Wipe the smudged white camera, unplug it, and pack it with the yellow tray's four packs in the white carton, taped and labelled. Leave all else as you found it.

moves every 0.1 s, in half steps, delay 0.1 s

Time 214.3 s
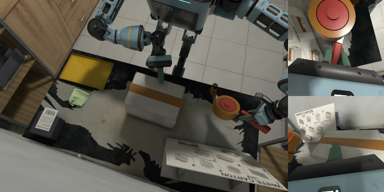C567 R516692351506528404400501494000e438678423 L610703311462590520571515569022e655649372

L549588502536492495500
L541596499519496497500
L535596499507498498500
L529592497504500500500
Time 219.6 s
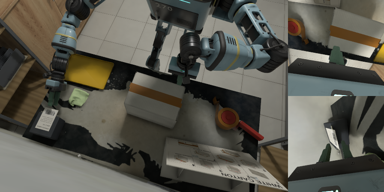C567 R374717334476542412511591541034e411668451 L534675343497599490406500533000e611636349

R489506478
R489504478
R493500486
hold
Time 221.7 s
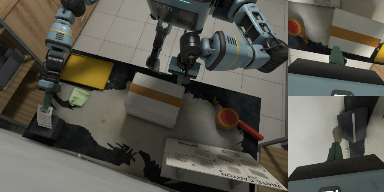C567 R377699325476542412511591540000e411654444 L534675343497599490406500533000e611636349

R560406489510490497500e490440509
R582402489512486496500e495432502
R594414490514484497500e500444500
R604428492514480497500e504452495
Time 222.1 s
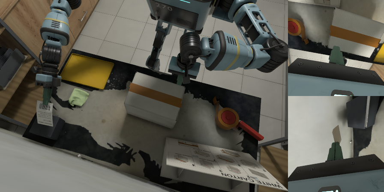C567 R392677322484548414509587548000e409640445 L534675343497599490406500533000e611636349

R614440496515474495500e507456492
R620448500513470494500
R627458505513466494500
R627468510513464494500
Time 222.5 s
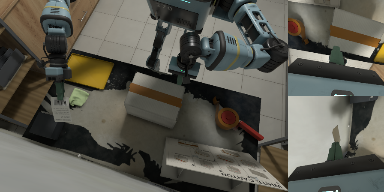C567 R417665322503557418501582558000e410633443 L534675343497599490406500533000e611636349

R627474516509460495500e509486488
R629482523505456493500e506496490
R628486529503456493500
R625498537500454494500
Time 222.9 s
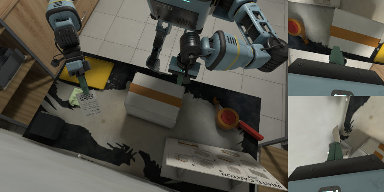C567 R446659326529562427486578560000e412632441 L534675343497599490406500533000e611636349

R623498542496450494500
R622508550495448491500 L500500500
R615514556491448490500e500542494
R610524565485446490500e501552498
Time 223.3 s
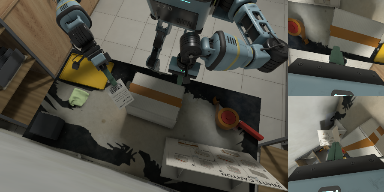C567 R470659335553559439470580551000e412637440 L534675343497599490406500533000e611636349

R599536569483448489500e502568501
R588552571481450488500e502576507
R579574566483456489500
R577576535487470490500
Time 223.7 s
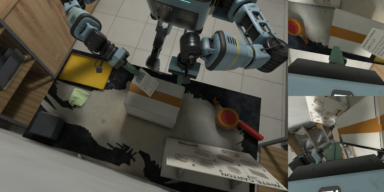C567 R492668350578548459460588527000e412651440 L534675343497599490406500533000e611636349

R572576507493484495500
R546550497496494499500
hold
R498502499500500500500
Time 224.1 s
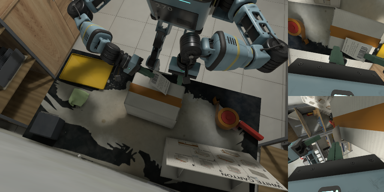C567 R507682354585542468461591514000e418664437 L534675343497599490406500533000e611636349

hold
R500504500 L495506502
R501516498 L464532514500502500500
R499530497 L429560528e436520492
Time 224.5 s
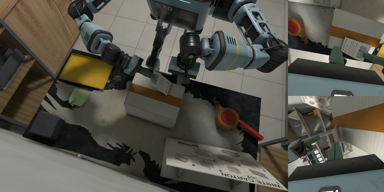C567 R506683355585542468461591514000e418664437 L534676343497599490406500533000e610636349

R494536500 L413574534500502500500e425526494
R488534504 L418568534499504502500
R487534506 L453542522
R487532506 L486512507
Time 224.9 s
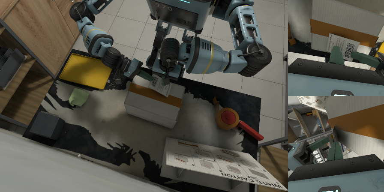C567 R505690355585542468461591515000e418668438 L517690350497599490406500535000e595642348

R490534504 L500500500
R490532503 L500504500
R493520502 L493530502
L488554504
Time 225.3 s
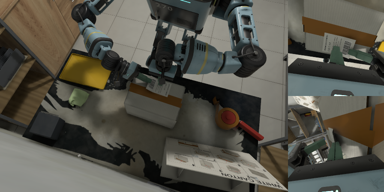C567 R503697355585542468461591514000e419672440 L515692351496599490406500535000e593643348

L490550504
L496534500
L500518500
hold
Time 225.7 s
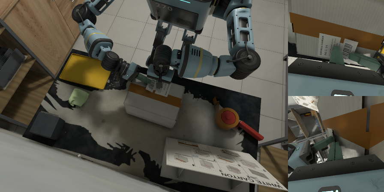C567 R503698356585542468461591514000e419673441 L513701351496599490406500535000e591649348

hold
L500508500
R498500499500500500512
L500506500
hold
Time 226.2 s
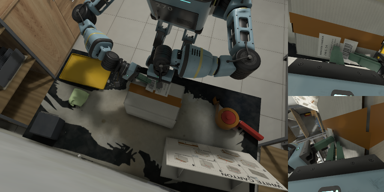C567 R503697355585541468461591514012e419673441 L513701351496599490406500535000e591649348

R496506500
R493504502
R483500506
R470496510e483486515
R463494513
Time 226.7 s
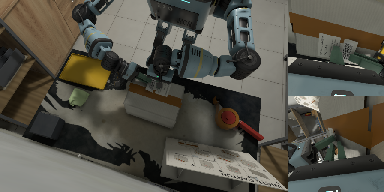C567 R501697356585541468461591514012e417672442 L513701351496599490406500535000e591649348

R460492514
R457496517
R455502516
R468512511
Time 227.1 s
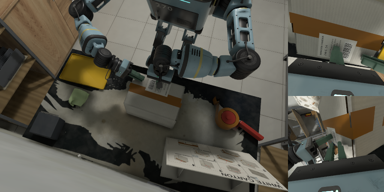C567 R491696360585542468461591514012e413671449 L513701351496599490406500535000e591649348

R485520505 L500506500500500500540
R495516502 L500506500500500500540
R496514500 L500506500501500498540
L498506499500500500540
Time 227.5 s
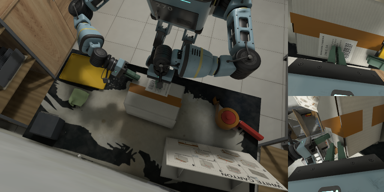C567 R488698361585541468461591514011e413672450 L513701351496599490406500535020e591648348

L496506500500500500540
L493508502502500501540
L493508502502500501540
L496508500500500500530
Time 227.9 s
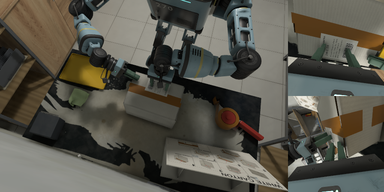C567 R488698361585541468461591514011e413672450 L513701351496599491406499535078e592649348

hold
hold
R500510500 L498502499
R495494502 L500478500
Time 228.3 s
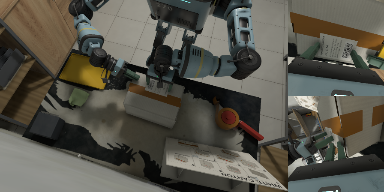C567 R488698361585541468462591514011e413672450 L513701351495599491406499535100e592649348

R485474505503500503540 L502446505e496464499
R472456510501500503540 L508412523
R462448515500500500540 L516392541
R449446521500500500526e476468529 L519388549e501438503
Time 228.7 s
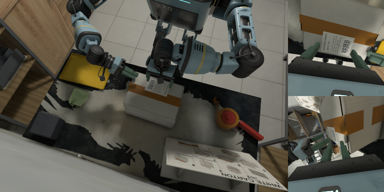C567 R484692362585542468460591515034e411669452 L514690354496599490406499535100e592642348

R444448521e477466530 L518396546e503418508
R465470512 L512436530e503436508
R490490503 L504478510
R501502498
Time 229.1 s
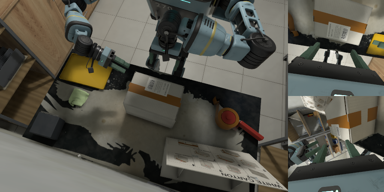C567 R474682366585542468460591515060e407663457 L517669363496599490406500535100e593628349

hold
hold
hold
R499500502 L499500502
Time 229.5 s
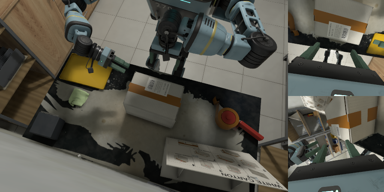C567 R474682366585542468460591515060e407663457 L517669363496599490406500535100e593628349

hold
hold
hold
hold
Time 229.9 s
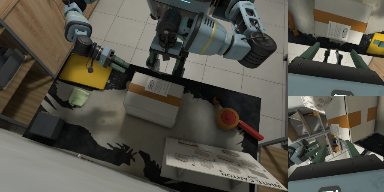C567 R474682366585542468460591515060e407663458 L517669363496599491406500535100e592628349

hold
hold
hold
hold
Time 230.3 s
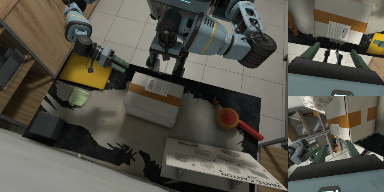C567 R474682366585542468460591515060e407663458 L517669363496599491406500535100e592628349

done
